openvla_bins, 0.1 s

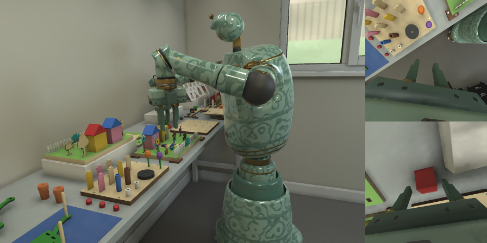R -107 2 1582, 4 97 25, 43 -24 87, 76. L -43 13 882, 5 97 25, 93 -13 35, 34. Base. Camera 420, -5 -97 -25

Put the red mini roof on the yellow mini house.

128 132 129 128 128 128 176 128 128 128 128 128 128 78 128 128 128
